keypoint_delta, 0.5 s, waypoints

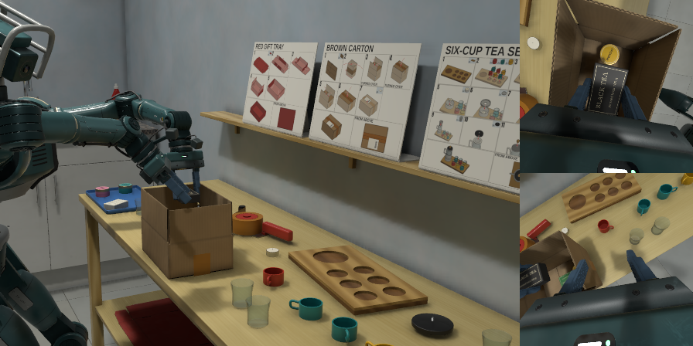R -181 365 1433, 66 74 10, 15 1 -99, 70. L -203 420 1640, 13 95 -27, -90 0 -43, 52. Base. Camera 616, 0 21 98, 100 -1 0

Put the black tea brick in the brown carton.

R500500500 L499610500503501506494500502
